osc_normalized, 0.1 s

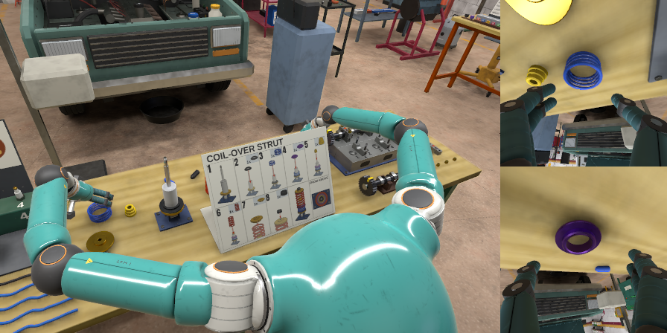R 702 -324 62, 47 29 -84, -41 91 9, 126, tips 0 -75 146, 12 74 147, -12 74 147. L 656 466 79, 44 -25 -86, 49 87 0, 82, tips 0 50 145, 12 -49 147, -12 -49 147. Base. Camera -185 358 850, 67 -37 -64, -43 -90 6

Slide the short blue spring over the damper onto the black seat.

[0.000, 0.000, 0.000, 0.000, 0.000, 0.000, -1.00, 0.000, 0.000, 0.000, 0.000, 0.000, 0.000, 0.000, 0.000, 0.000, 0.002, -0.005, -0.056, 0.000, 0.000, 0.000, -0.31, 0.000, 0.000, 0.000, 0.000, 0.000, 0.000, 0.000, 0.000, 0.000, 0.000, 0.000, 0.000]
